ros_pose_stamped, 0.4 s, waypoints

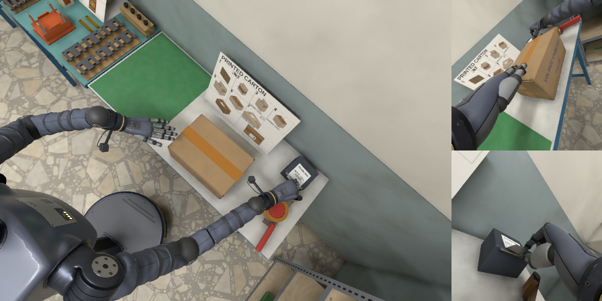R 691 -597 947, 62 -36 -70, 60 -35 72, 0, tips 15 42 123, 17 52 124, 7 45 63, -10 43 56, -22 42 51. L 479 -7 1005, 14 -20 -97, -54 81 -24, 28, tips 55 -104 74, 27 -144 97, 4 -150 106, -17 -142 101, -40 -123 85. Base. Camera 315 -335 1969, 30 6 -95, 56 -82 13
right_pose: {position: {x: 0.6913, y: -0.5966, z: 0.9474}, orientation: {x: 0.799, y: 0.458, z: 0.194, w: 0.337}}
right_gripper: {position: 0.0000}
right_thumb: {thumb_x: 0.0151, thumb_y: 0.0419, thumb_z: 0.1229}
right_index: {index_x: 0.0167, index_y: 0.0521, index_z: 0.1240}
right_middle: {middle_x: 0.0065, middle_y: 0.0450, middle_z: 0.0626}
right_ring: {ring_x: -0.0100, ring_y: 0.0432, ring_z: 0.0557}
right_little: {little_x: -0.0219, little_y: 0.0418, little_z: 0.0509}
left_pose: {position: {x: 0.4790, y: -0.0066, z: 1.0050}, orientation: {x: -0.288, y: 0.950, z: -0.116, w: 0.038}}
left_gripper: {position: 0.0283}
left_thumb: {thumb_x: 0.0554, thumb_y: -0.1037, thumb_z: 0.0743}
left_index: {index_x: 0.0271, index_y: -0.1438, index_z: 0.0967}
left_middle: {middle_x: 0.0044, middle_y: -0.1501, middle_z: 0.1062}
left_ring: {ring_x: -0.0170, ring_y: -0.1420, ring_z: 0.1013}
left_little: {little_x: -0.0399, little_y: -0.1228, little_z: 0.0850}
base: {forward: 0.0000, left: 0.0000, turn_left: 0.000}

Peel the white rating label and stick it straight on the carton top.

right_pose: {position: {x: 0.6927, y: -0.5970, z: 0.9527}, orientation: {x: 0.799, y: 0.458, z: 0.194, w: 0.337}}
right_thumb: {thumb_x: 0.0163, thumb_y: 0.0521, thumb_z: 0.1188}
right_index: {index_x: 0.0188, index_y: 0.0402, index_z: 0.1189}
right_ring: {ring_x: -0.0101, ring_y: 0.0435, ring_z: 0.0555}
right_little: {little_x: -0.0212, little_y: 0.0409, little_z: 0.0515}
left_pose: {position: {x: 0.4791, y: -0.0064, z: 1.0046}, orientation: {x: -0.288, y: 0.950, z: -0.116, w: 0.037}}
left_thumb: {thumb_x: 0.0549, thumb_y: -0.1037, thumb_z: 0.0747}
left_index: {index_x: 0.0272, index_y: -0.1432, index_z: 0.0974}
left_middle: {middle_x: 0.0044, middle_y: -0.1531, middle_z: 0.1022}
left_ring: {ring_x: -0.0170, ring_y: -0.1410, ring_z: 0.1013}
base: {forward: 0.0001, left: 0.0000, turn_left: 0.000}
